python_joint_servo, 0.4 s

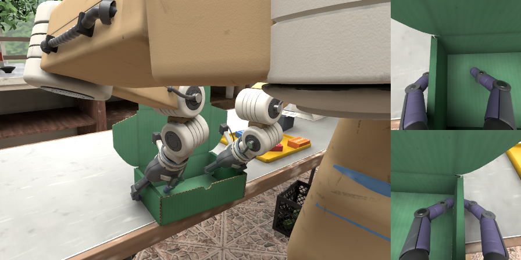R joints 83 -7 -119 84 -74 -51 -76, 485 -95 823, 71 -13 -69, -13 -99 5, 8, tips 0 -11 144, 0 13 145. L joints 83 10 -110 90 -58 -41 -112, 491 104 819, 56 -4 -83, -11 -99 -3, 58, tips 0 37 146, 0 -37 147. Torso joints 496. Base. Camera -18 401 1183, 73 -60 -32, -63 -78 4
right.servo_j([1.443, -0.115, -2.082, 1.462, -1.294, -0.887, -1.325])
right.gripper.move(0.008)
right.move_thumb(0.000, -0.011, 0.144)
right.move_index(0.000, 0.013, 0.145)
left.servo_j([1.450, 0.175, -1.917, 1.564, -1.014, -0.716, -1.950])
left.gripper.move(0.058)
left.move_thumb(0.000, 0.037, 0.146)
left.move_index(0.000, -0.037, 0.147)
torso.move(0.496)
base.move(0.000, 0.000, 0.000)

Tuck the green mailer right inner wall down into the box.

right.servo_j([1.503, -0.085, -1.981, 1.461, -1.302, -0.656, -1.424])
right.gripper.move(0.059)
right.move_thumb(0.000, -0.036, 0.146)
right.move_index(0.000, 0.040, 0.146)
left.servo_j([1.442, 0.156, -1.925, 1.540, -1.029, -0.716, -1.948])
left.gripper.move(0.061)
left.move_thumb(0.000, 0.041, 0.147)
